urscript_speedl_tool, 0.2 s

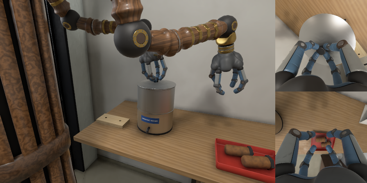R 428 214 712, 28 95 14, 51 -2 -86, 60, tips 0 -40 179, 39 0 179, 0 40 179, -40 0 178. L 108 206 881, 27 96 9, -39 19 -90, 27, tips 0 24 176, 23 -1 176, -1 -23 176, -24 0 176. Camera 518, 0 31 95, 100 0 0

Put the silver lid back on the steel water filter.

speedl(in_tool([0.000, 0.000, 0.000, 0.00, 0.00, 0.00]), a=5) # right
rq_move(177) # right
set_thumb([0.000, 0.000, 0.000]) # right
set_index([0.000, 0.000, 0.000]) # right
set_middle([0.000, 0.000, 0.000]) # right
set_ring([0.000, 0.000, 0.000]) # right
speedl(in_tool([-0.004, 0.006, 0.020, 0.00, 0.00, 0.00]), a=5) # left
rq_move(239) # left
set_thumb([0.000, 0.000, 0.000]) # left
set_index([0.000, 0.000, 0.000]) # left
set_middle([0.000, 0.000, 0.000]) # left
set_ring([0.000, 0.000, 0.000]) # left
